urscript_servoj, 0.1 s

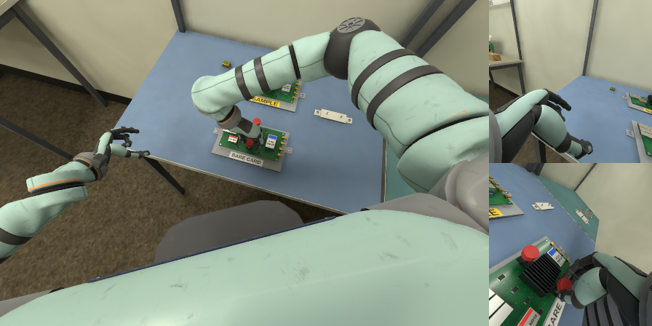R joints 79 26 -95 88 136 -125 -115, 370 -108 64, 0 -1 -100, -53 -85 1, 16, tips 11 25 104, 21 54 105, 6 55 105. L joints 7 63 -34 130 23 -42 119, 401 183 130, 23 -73 -65, -95 -31 0, 42, tips 13 -2 104, 13 -77 105, 5 -36 62. Torso joints 304. Base. Head -14 63. Camera 86 -13 608, 37 -11 -92, -24 -97 2
servoj([1.3804, 0.4531, -1.6585, 1.5426, 2.3720, -2.1747, -2.0025]) # right
rq_move(203) # right
set_thumb([0.011, 0.025, 0.104]) # right
set_index([0.021, 0.054, 0.105]) # right
set_middle([0.006, 0.055, 0.105]) # right
servoj([0.1142, 1.0950, -0.5911, 2.2736, 0.4090, -0.7408, 2.0757]) # left
rq_move(122) # left
set_thumb([0.013, -0.002, 0.104]) # left
set_index([0.013, -0.077, 0.105]) # left
set_middle([0.005, -0.036, 0.062]) # left
set_torso([0.304])
set_base([0.000, 0.000, 0.0000])
set_head([-0.2409, 1.1077])

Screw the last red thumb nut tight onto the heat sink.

servoj([1.3630, 0.5060, -1.6320, 1.4650, 2.4760, -2.0217, -1.8250]) # right
rq_move(251) # right
set_thumb([0.015, 0.044, 0.097]) # right
set_index([0.019, 0.046, 0.103]) # right
set_middle([0.004, 0.043, 0.101]) # right
servoj([0.1125, 1.0959, -0.5901, 2.2751, 0.4081, -0.7404, 2.0760]) # left
set_thumb([0.013, -0.001, 0.104]) # left
set_base([0.000, 0.000, 0.0003])
